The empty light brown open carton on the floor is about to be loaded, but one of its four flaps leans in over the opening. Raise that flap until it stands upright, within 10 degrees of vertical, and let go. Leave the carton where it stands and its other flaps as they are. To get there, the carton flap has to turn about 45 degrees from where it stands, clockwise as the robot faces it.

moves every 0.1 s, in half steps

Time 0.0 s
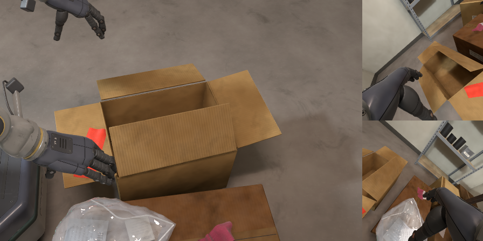C553 R457674348500600500599500516096t515488623i521606624m504606625r487607622l472604602e403665284 L439680455500600500401500483096t515512623i521394624m504394625r487393622l472396602e362676487

R498498500
L511508494498502498500
L532520487493506497500
R500500500 L552538482489510496500
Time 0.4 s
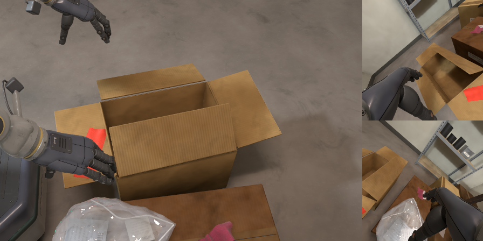C553 R457674348500600500599500516096t515488623i521606624m504606625r487607622l472604602e403665284 L444683453501600497401501487096t515512623i521394624m504394625r487393622l472396602e363677486

L567554477485512492500
L573564472482512491500
L571570473482512491500e503516477
L567576475484514490500
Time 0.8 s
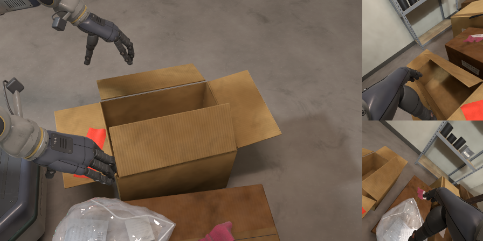C553 R457674348500600500599500516096t515488623i521606624m504606625r487607622l472604602e403665284 L459698447505599484400505496096t515512623i521394624m504394625r487393622l472396602e364681481

L563580478484514490500
L557582479482512491500
L552584484482512491500
L543574487487510492500
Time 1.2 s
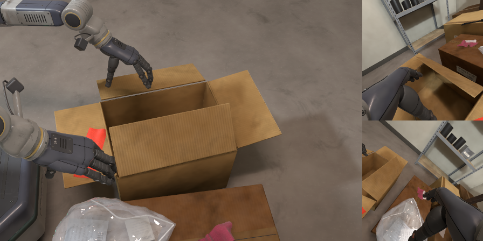C553 R457674348500600500599500516096t515488623i521606624m504606625r487607622l472604602e403665284 L472716443508595471401510505096t515512623i521394624m504394625r487393622l472396602e366684477

L529558491489508494500
L515534496493504495500
L506514499
L502500500500500498500
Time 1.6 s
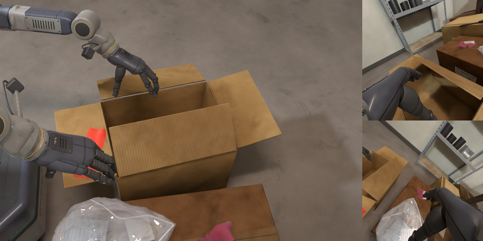C553 R457674348500600500599500516096t515488623i521606624m504606625r487607622l472604602e403665284 L475722442510594467401513507096t515512623i521394624m504394625r487393622l472396602e368684475

hold
L498498500
L499510496e501498504
L501526492
L504542485
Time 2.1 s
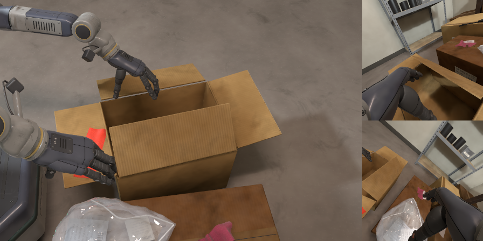C553 R457674348500600500599500516096t515488623i521606624m504606625r487607622l472604602e403665284 L475725441510594467401513507096t515512623i521394624m504394625r487393622l472396602e368684476

L505554477
L507554469
L510544458
L511526454
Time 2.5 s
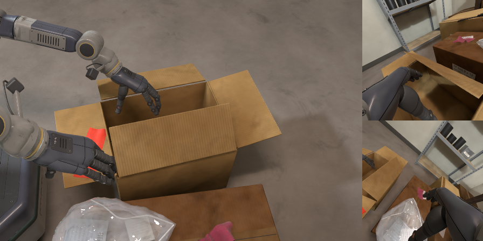C553 R457674348500600500599500516096t515488623i521606624m504606625r487607622l472604602e403665284 L477736434510594467401513507096t515512623i521394624m504394625r487393622l472396602e371686471

L513508451
L513488453
L512472458
L510464460
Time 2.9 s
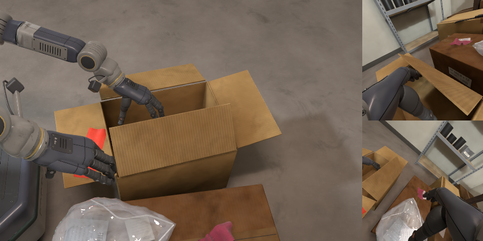C553 R457674348500600500599500516096t515488623i521606624m504606625r487607622l472604602e403665284 L480735424510594467401513507096t515512623i521394624m504394625r487393622l472396602e375686468

L512466458e526490498
L513472453500502500500
L513476451
L513482451
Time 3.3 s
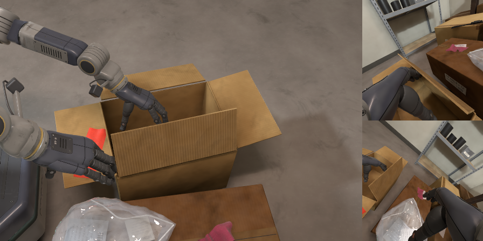C553 R457674348500600500599500516096t515488623i521606624m504606625r487607622l472604602e403665284 L483729414510594467401513508096t515512623i521394624m504394625r487393622l472396602e381684467

L513486451
L512492458
L508496470
L503498483
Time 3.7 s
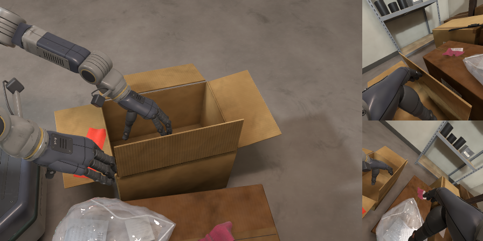C553 R457674348500600500599500516096t515488623i521606624m504606625r487607622l472604602e403665284 L485727405509594467401513508096t515512623i521394624m504394625r487393622l472396602e386683463

hold
hold
Li501499500
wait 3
L498498502
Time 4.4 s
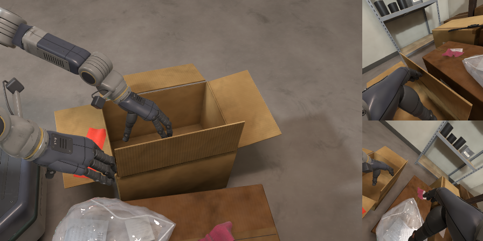C553 R457674348500600500599500516096t515488623i521606624m504606625r487607622l472604602e403665284 L486727405510594467401513508096t515512623i521395624m504394625r487393622l472396602e386683463

Li500499500
hold
hold
L493488519
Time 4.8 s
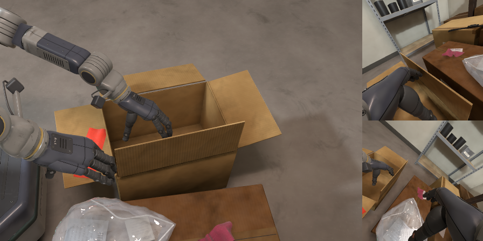C553 R457674348500600500599500516096t515488623i521606624m504606625r487607622l472604602e403665284 L485727405510594467401513508096t515512623i521394624m504394625r487393622l472396602e386683463

L486474539
R498498500 L475450550
L466430554e465502534
L461414551e467498536
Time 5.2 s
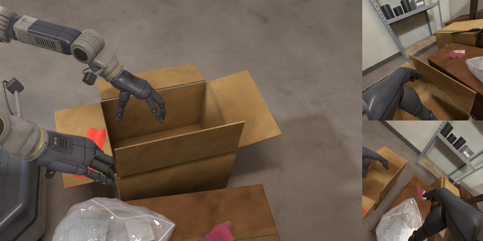C553 R457674348500600500599500516096t515488623i521606624m504606625r487607622l472604602e403665284 L479715416510594467401513508096t515512623i521394624m504394625r487393622l472396602e380684468

L458410545500500500500e474494530
L457408537e480492527
L457412533e488490526
L464428526e494490523
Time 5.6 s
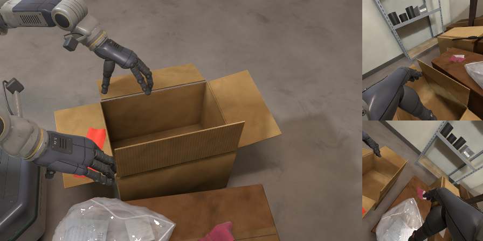C553 R457674348500600500599500516096t515488623i521606624m504606625r487607622l472604602e403665284 L471696424511594467401514507096t515512623i521394624m504394625r487393622l472396602e374683474

L473448518e497490519
L485472508
hold
hold
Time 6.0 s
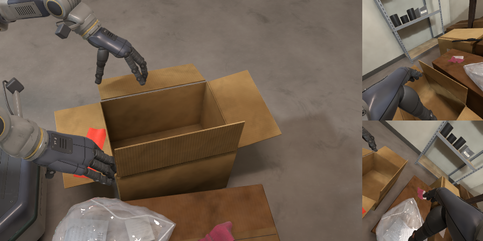C553 R457674348500600500599500516096t515488623i521606624m504606625r487607622l472604602e403665284 L468691426510594467401513508096t515512623i521394624m504394625r487393622l472396602e374681476

hold
hold
hold
hold
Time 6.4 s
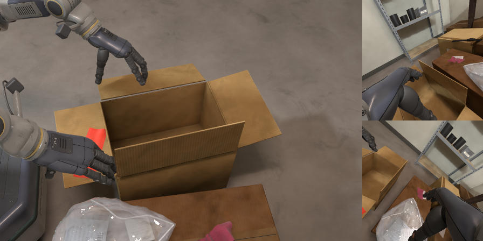C553 R457674348500600500599500516096t515488623i521606624m504606625r487607622l472604602e403665284 L468691426510594467401513508096t515512623i521394624m504394625r487393622l472396602e374681476

hold
hold
hold
hold
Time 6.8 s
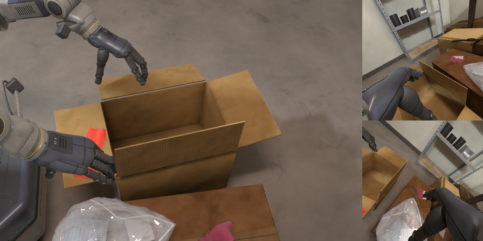C553 R457674348500600500599500516096t515488623i521606624m504606625r487607622l472604602e403665284 L468691426510594467401513508096t515512623i521394624m504394625r487393622l472396602e374681476

done
